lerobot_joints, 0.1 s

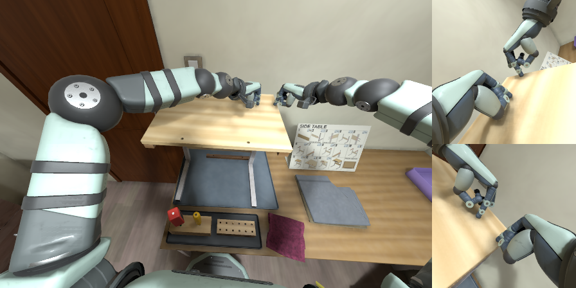R joints 137 42 43 89 15 -15 -47, 635 -175 517, 26 36 -90, 85 36 39, 0, tips 18 37 67, 14 40 105, 5 37 62, -8 34 56. L joints 127 9 56 76 13 -6 -33, 627 -102 520, 22 -42 -88, -74 52 -43, 0, tips 17 -37 68, 15 -40 104, 5 -37 62, -8 -34 55. Torso joints 830. Base. Head 6 48. Camera 133 6 822, 67 7 -74, 10 -100 0
{"right_j1.pos": 137.2, "right_j2.pos": 42.4, "right_j3.pos": 43.5, "right_j4.pos": 88.9, "right_j5.pos": 15.2, "right_j6.pos": -15.0, "right_j7.pos": -46.6, "right_grip.pos": 0, "right_thumb_x.pos": 17.9, "right_thumb_y.pos": 37.1, "right_thumb_z.pos": 67.4, "right_index_x.pos": 14.4, "right_index_y.pos": 40.2, "right_index_z.pos": 104.6, "right_middle_x.pos": 5.0, "right_middle_y.pos": 36.6, "right_middle_z.pos": 62.2, "right_ring_x.pos": -8.0, "right_ring_y.pos": 34.0, "right_ring_z.pos": 56.0, "left_j1.pos": 127.4, "left_j2.pos": 8.9, "left_j3.pos": 55.7, "left_j4.pos": 76.4, "left_j5.pos": 12.9, "left_j6.pos": -6.3, "left_j7.pos": -33.2, "left_grip.pos": 0, "left_thumb_x.pos": 17.4, "left_thumb_y.pos": -37.2, "left_thumb_z.pos": 67.5, "left_index_x.pos": 14.8, "left_index_y.pos": -39.7, "left_index_z.pos": 104.4, "left_middle_x.pos": 5.0, "left_middle_y.pos": -36.7, "left_middle_z.pos": 62.3, "left_ring_x.pos": -8.2, "left_ring_y.pos": -34.1, "left_ring_z.pos": 55.5, "t1.pos": 830.0, "forward.pos": 0.0, "left.pos": 0.0, "turn_left.pos": 0.0, "pan.pos": 5.5, "tilt.pos": 47.8}

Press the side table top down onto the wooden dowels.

{"right_j1.pos": 136.0, "right_j2.pos": 42.3, "right_j3.pos": 43.2, "right_j4.pos": 88.9, "right_j5.pos": 14.6, "right_j6.pos": -14.6, "right_j7.pos": -47.0, "right_grip.pos": 0, "right_thumb_x.pos": 17.3, "right_thumb_y.pos": 37.4, "right_thumb_z.pos": 67.0, "right_index_x.pos": 13.9, "right_index_y.pos": 40.6, "right_index_z.pos": 105.1, "right_middle_x.pos": 5.0, "right_middle_y.pos": 36.6, "right_middle_z.pos": 62.1, "right_ring_x.pos": -7.9, "right_ring_y.pos": 34.0, "right_ring_z.pos": 55.9, "left_j1.pos": 126.5, "left_j2.pos": 8.6, "left_j3.pos": 55.3, "left_j4.pos": 76.0, "left_j5.pos": 12.4, "left_j6.pos": -6.0, "left_j7.pos": -33.6, "left_grip.pos": 0, "left_thumb_x.pos": 17.7, "left_thumb_y.pos": -36.6, "left_thumb_z.pos": 67.2, "left_index_x.pos": 14.3, "left_index_y.pos": -40.1, "left_index_z.pos": 104.6, "left_middle_x.pos": 4.8, "left_middle_y.pos": -36.4, "left_middle_z.pos": 62.2, "left_ring_x.pos": -8.0, "left_ring_y.pos": -34.0, "left_ring_z.pos": 56.1, "t1.pos": 829.7, "forward.pos": 0.0, "left.pos": 0.0, "turn_left.pos": 0.0, "pan.pos": 5.5, "tilt.pos": 47.8}
